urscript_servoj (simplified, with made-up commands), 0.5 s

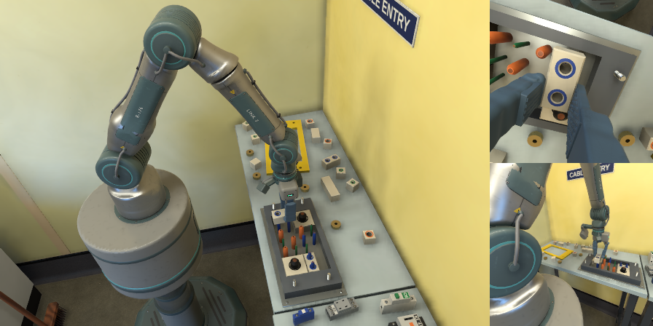R joints 32 28 123 2 29 -15, 410 -231 96, 1 1 -100, 32 95 1, 29. Torso joints 234. Base. Camera 40 -889 973, 27 69 -67, 89 -45 -11
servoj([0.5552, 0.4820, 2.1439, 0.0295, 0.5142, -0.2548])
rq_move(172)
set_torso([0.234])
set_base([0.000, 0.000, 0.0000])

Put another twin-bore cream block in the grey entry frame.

servoj([0.5501, 0.5633, 2.1465, 0.0056, 0.4313, -0.2141])
rq_move(251)
set_base([0.000, 0.000, 0.0001])
